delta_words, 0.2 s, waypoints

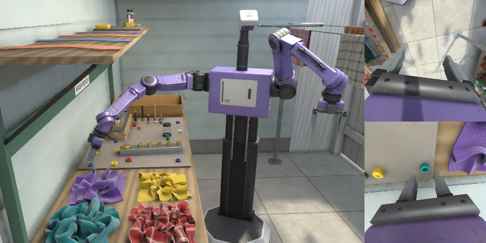R -465 683 1393, -40 91 -7, 18 0 -98, 43. L 613 457 1199, 0 100 0, 94 0 -34, 94. Base. Camera 749, 0 33 94, 100 0 0

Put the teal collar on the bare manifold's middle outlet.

R left 8 down 20 near 3 L right 0 B500500500
